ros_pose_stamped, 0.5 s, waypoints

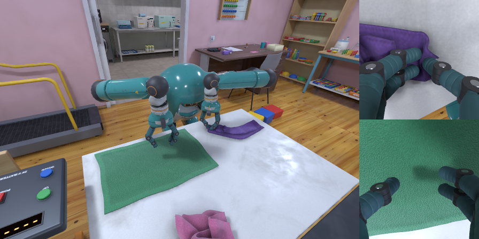R 538 -292 830, 0 5 -100, 3 100 5, 46, tips 0 -32 146, 12 31 147, -12 31 147. L 439 -16 778, 8 9 -99, -63 -77 -12, 2, tips 0 13 146, 12 -5 147, -12 -7 147. Base. Camera 1036 -423 1279, -78 31 -55, 35 94 3
right_pose: {position: {x: 0.5378, y: -0.2921, z: 0.8302}, orientation: {x: 0.014, y: 1.000, z: 0.027, w: 0.002}}
right_gripper: {position: 0.0460}
right_thumb: {thumb_x: 0.0000, thumb_y: -0.0322, thumb_z: 0.1456}
right_index: {index_x: 0.0115, index_y: 0.0310, index_z: 0.1468}
right_middle: {middle_x: -0.0115, middle_y: 0.0310, middle_z: 0.1466}
left_pose: {position: {x: 0.4388, y: -0.0165, z: 0.7784}, orientation: {x: -0.941, y: 0.334, z: -0.022, w: 0.054}}
left_gripper: {position: 0.0017}
left_thumb: {thumb_x: 0.0000, thumb_y: 0.0126, thumb_z: 0.1456}
left_index: {index_x: 0.0115, index_y: -0.0054, index_z: 0.1473}
left_middle: {middle_x: -0.0115, middle_y: -0.0070, middle_z: 0.1471}
base: {forward: 0.0000, left: 0.0000, turn_left: 0.000}

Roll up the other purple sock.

right_pose: {position: {x: 0.5383, y: -0.2920, z: 0.8299}, orientation: {x: 0.014, y: 1.000, z: 0.027, w: 0.001}}
right_gripper: {position: 0.0466}
right_thumb: {thumb_x: 0.0000, thumb_y: -0.0323, thumb_z: 0.1456}
right_index: {index_x: 0.0115, index_y: 0.0314, index_z: 0.1469}
right_middle: {middle_x: -0.0115, middle_y: 0.0318, middle_z: 0.1466}
left_pose: {position: {x: 0.4464, y: -0.0072, z: 0.7937}, orientation: {x: -0.942, y: 0.335, z: 0.005, w: -0.022}}
left_gripper: {position: 0.0000}
left_thumb: {thumb_x: 0.0000, thumb_y: 0.0050, thumb_z: 0.1456}
left_index: {index_x: 0.0115, index_y: 0.0003, index_z: 0.1459}
left_middle: {middle_x: -0.0115, middle_y: 0.0005, middle_z: 0.1462}
